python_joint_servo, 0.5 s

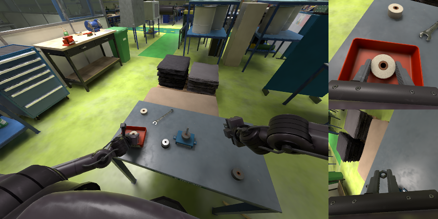R joints 119 56 -127 130 -47 -37 -147, 521 -181 205, 72 7 -69, -58 -47 -66, 15. L joints -29 61 -18 125 15 -51 -118, 436 323 29, 70 19 -68, 25 -97 0, 53. Torso joints 754. Base. Camera 132 24 647, 67 20 -71, 29 -96 0
right.servo_j([2.079, 0.976, -2.223, 2.274, -0.819, -0.652, -2.574])
right.gripper.move(0.015)
left.servo_j([-0.500, 1.066, -0.312, 2.176, 0.256, -0.887, -2.054])
left.gripper.move(0.053)
torso.move(0.754)
base.move(0.000, 0.000, 0.000)

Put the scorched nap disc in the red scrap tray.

right.gripper.move(0.000)
left.servo_j([-0.500, 1.066, -0.308, 2.178, 0.249, -0.889, -2.049])
left.gripper.move(0.066)
